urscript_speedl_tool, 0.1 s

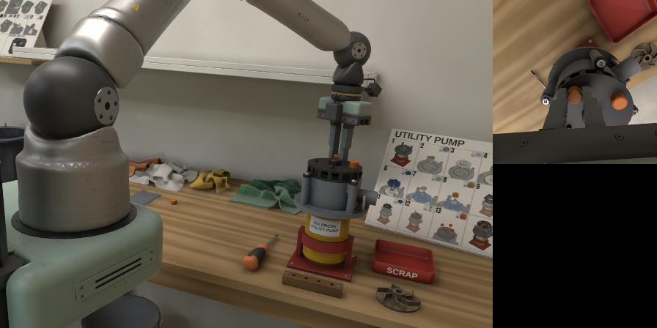R 219 198 906, 0 100 0, 61 0 -79, 18. Base. Camera 448, 2 25 97, 100 -7 0

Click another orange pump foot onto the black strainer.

speedl(in_tool([0.000, 0.000, 0.000, 0.00, 0.00, 0.00]), a=5)
rq_move(179)
set_base([0.000, 0.000, 0.00])
